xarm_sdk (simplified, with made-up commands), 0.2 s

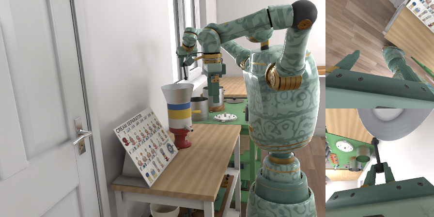R 447 -351 469, 18 -59 -79, 96 29 0, 22. L 391 380 424, 0 0 -100, 0 -100 0, 110. Base. Camera 554 1473 662, 2 -97 -24, -100 0 -8
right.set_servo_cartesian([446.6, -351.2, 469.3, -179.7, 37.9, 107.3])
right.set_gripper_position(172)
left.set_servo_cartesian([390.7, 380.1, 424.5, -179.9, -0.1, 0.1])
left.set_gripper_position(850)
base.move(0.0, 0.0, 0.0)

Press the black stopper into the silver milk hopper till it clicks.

right.set_servo_cartesian([467.2, -311.8, 468.9, -180.4, 44.7, 110.3])
right.set_gripper_position(0)
left.set_servo_cartesian([390.4, 380.4, 424.2, -180.0, -0.1, 0.1])
base.move(0.0, -0.1, 0.0)
